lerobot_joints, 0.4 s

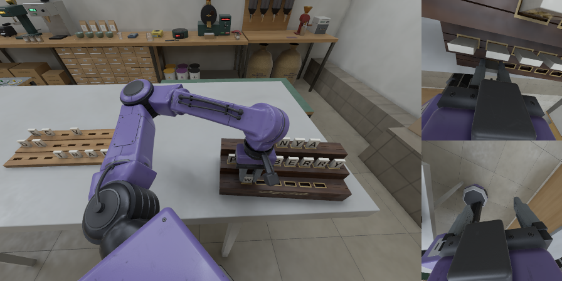R joints 166 51 29 62 8 -156 71, 431 -520 1386, 0 0 -100, -17 -99 0, 94. L joints 110 56 86 129 -36 -114 153, 370 158 1131, 0 0 -100, 67 -74 0, 29. Torso joints 838. Base. Head 45 46. Camera 107 57 1555, 49 49 -72, 71 -71 0
{"right_j1.pos": 166.3, "right_j2.pos": 51.0, "right_j3.pos": 29.5, "right_j4.pos": 61.6, "right_j5.pos": 7.9, "right_j6.pos": -156.3, "right_j7.pos": 70.6, "right_grip.pos": 100, "left_j1.pos": 109.7, "left_j2.pos": 55.9, "left_j3.pos": 86.4, "left_j4.pos": 129.2, "left_j5.pos": -36.2, "left_j6.pos": -113.8, "left_j7.pos": 153.1, "left_grip.pos": 31, "t1.pos": 837.6, "forward.pos": 0.0, "left.pos": 0.0, "turn_left.pos": 0.0, "pan.pos": 45.1, "tilt.pos": 46.0}

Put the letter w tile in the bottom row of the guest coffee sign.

{"right_j1.pos": 166.3, "right_j2.pos": 51.0, "right_j3.pos": 29.5, "right_j4.pos": 61.5, "right_j5.pos": 8.0, "right_j6.pos": -156.3, "right_j7.pos": 70.6, "right_grip.pos": 100, "left_j1.pos": 109.5, "left_j2.pos": 56.0, "left_j3.pos": 86.3, "left_j4.pos": 129.2, "left_j5.pos": -36.4, "left_j6.pos": -113.6, "left_j7.pos": 152.9, "left_grip.pos": 46, "t1.pos": 837.6, "forward.pos": -0.1, "left.pos": 0.1, "turn_left.pos": 0.0, "pan.pos": 45.0, "tilt.pos": 45.9}
